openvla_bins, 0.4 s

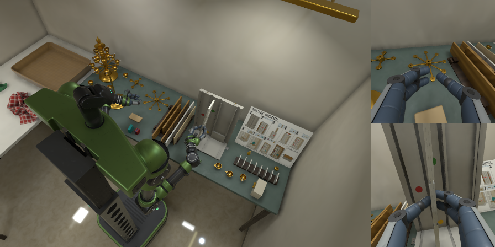R 105 28 1492, 53 -66 53, 84 51 -21, 3, tips 0 -10 145, 12 10 146, -12 10 146. L -337 -174 1665, 59 -18 79, 69 61 -38, 13, tips 0 15 146, 12 -14 146, -12 -14 146. Base. Camera 2276, 6 -56 -83

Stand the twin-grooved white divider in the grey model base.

120 126 130 127 135 124 0 128 128 128 128 128 128 128 128 128 128 128 128 128 128 128 26 128 128 128 128 128 128 128 128 128 128 128 128
